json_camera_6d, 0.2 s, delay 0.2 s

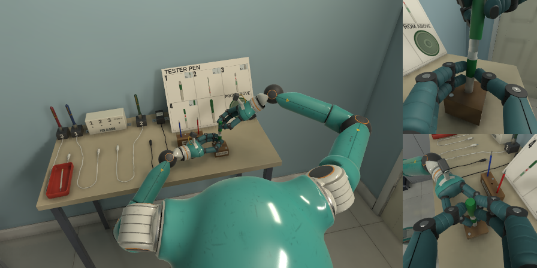R 83 -38 1176, -78 47 42, 5 -61 79, 9, tips 0 -13 145, 12 14 146, -12 14 146. L 72 26 1231, 87 -31 39, 50 52 -70, 8, tips 0 14 145, 12 -11 147, -12 -12 146. Base. Camera 863, -6 -78 -62
{"right": {"position": [0.083, -0.038, 1.176], "rotation": [-0.622, -0.637, -0.455, 0.054, -0.614, 0.787], "gripper": 0.009, "thumb": [0.000, -0.013, 0.145], "index": [0.012, 0.014, 0.146], "middle": [-0.012, 0.014, 0.146]}, "left": {"position": [0.072, 0.026, 1.231], "rotation": [-0.013, -0.800, -0.600, 0.495, 0.516, -0.698], "gripper": 0.008, "thumb": [0.000, 0.014, 0.145], "index": [0.012, -0.011, 0.147], "middle": [-0.012, -0.012, 0.146]}, "base": [0.000, 0.000, 0.000]}

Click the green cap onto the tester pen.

{"right": {"position": [0.084, -0.024, 1.188], "rotation": [-0.626, -0.635, -0.452, 0.054, -0.614, 0.788], "gripper": 0.000, "thumb": [0.000, -0.007, 0.143], "index": [0.012, 0.011, 0.145], "middle": [-0.012, 0.011, 0.145]}, "left": {"position": [0.072, 0.026, 1.231], "rotation": [-0.013, -0.799, -0.601, 0.495, 0.517, -0.698], "gripper": 0.000, "thumb": [0.000, 0.001, 0.140], "index": [0.012, 0.001, 0.142], "middle": [-0.012, -0.002, 0.142]}, "base": [0.000, 0.000, 0.000]}
